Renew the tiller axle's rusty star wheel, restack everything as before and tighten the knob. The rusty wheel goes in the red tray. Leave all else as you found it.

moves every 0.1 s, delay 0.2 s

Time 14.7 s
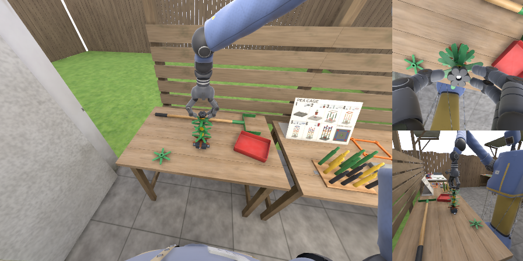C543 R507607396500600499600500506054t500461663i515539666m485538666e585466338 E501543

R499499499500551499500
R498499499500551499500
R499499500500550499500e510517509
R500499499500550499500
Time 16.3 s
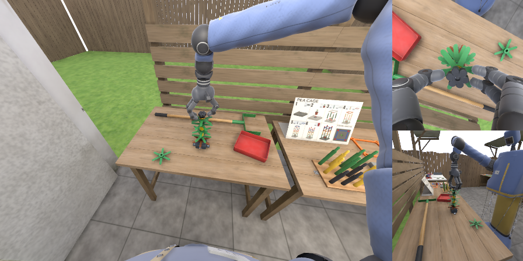C543 R507607396500600500401500489054t500461663i515539666m485538666e601491349 E501543

R499499499500549499500t500503497i500499500m500499500
R498499499500548499500t500502497i500499498m500499498e501511505
R498500498500538500500t500502499i500499501m500499501e500503502
R499499499501527500500t500499500i500499497m500499497e497491497
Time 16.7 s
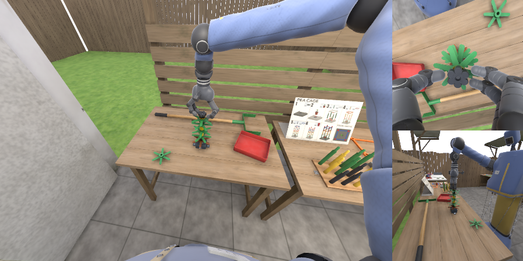C543 R507607395500600500418500557051t500463662i515537664m485537664e603496351 E501543

R499497499501518500500t500507498i500491496m500491496e495488496
R498498498500511500500t500510498i500489496m500489496e496491497
R499498499500504500500i500489498m500490498e496491497
R499499499500496500500t500494501i500494499m500494499e495490496
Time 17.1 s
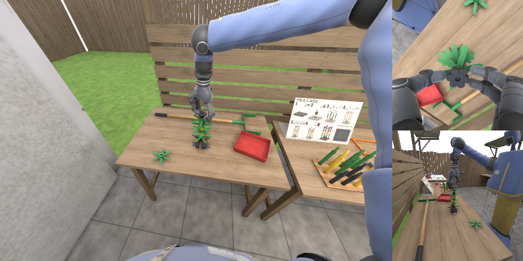C543 R507607395500600500445500583043t500466660i515533662m485532661e602494350 E501543

R499499500500479500500i500495500m500500499e495490496
R499499500500461500500t500510497i500498499m500497499
R499499499500453500500t500517494i500495497m500494497e496490496
R500499498500453500500t500521492i500492495m500491496e499496498
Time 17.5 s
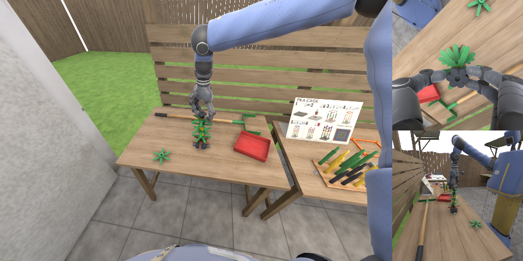C543 R507607396500600500430500572039t500464661i515525661m485526660e600489348 E501543

R499498499500453500500i500490495m500490496
R498498499500452500500t500516493i500489495
R497498499500450500500e493488495
R497498499500449500500
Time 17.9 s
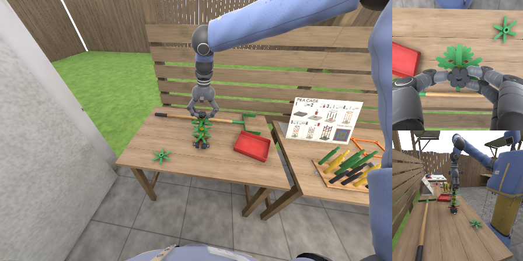C543 R507608396500600500401500511032t500471659i515526660m485526659e598485347 E501543

R497497499500449500500e492487495
R497498498500449501500
R497498498500449501500e491487494
R497498498500449500500
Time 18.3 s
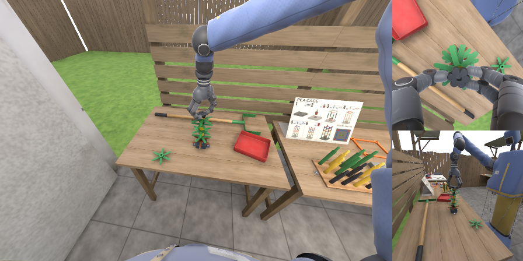C543 R507608396500600500420500441032t500471660i515526660m485525660e596480344 E501543

R497498497500449500500e488486494
R497498497500449500500
R498498497500449500500e488487494
R498497497500449500500
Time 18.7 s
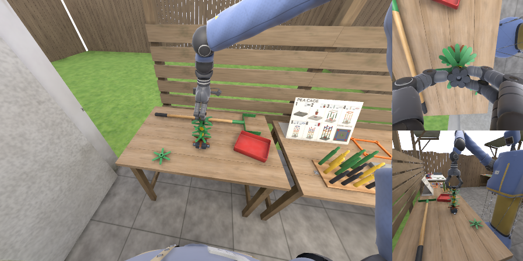C543 R507607396500600500482500402032t500471660i515526660m485525660e591473341 E501543

R498498497500449501500e487487493
R498498497500449501500
R499497497500449500500
R499498497500449500500e483486493
